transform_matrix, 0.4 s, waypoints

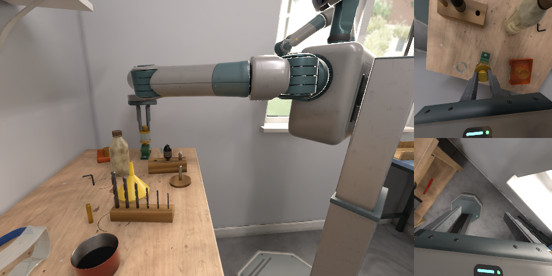R 369 -242 324, 0 0 -100, 0 -100 0, 128. L 740 381 156, 0 0 -100, 17 99 0, 28. Base. Camera -158 773 407, 70 -65 -30, -67 -74 4
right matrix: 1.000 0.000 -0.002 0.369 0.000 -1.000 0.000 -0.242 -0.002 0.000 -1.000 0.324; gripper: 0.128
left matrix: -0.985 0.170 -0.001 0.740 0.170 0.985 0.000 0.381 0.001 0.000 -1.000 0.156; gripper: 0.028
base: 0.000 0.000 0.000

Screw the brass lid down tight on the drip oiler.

right matrix: 1.000 0.000 -0.001 0.369 0.000 -1.000 0.001 -0.242 -0.001 -0.001 -1.000 0.324
left matrix: -0.313 0.950 -0.002 0.739 0.950 0.313 0.001 0.380 0.001 -0.001 -1.000 0.157; gripper: 0.000
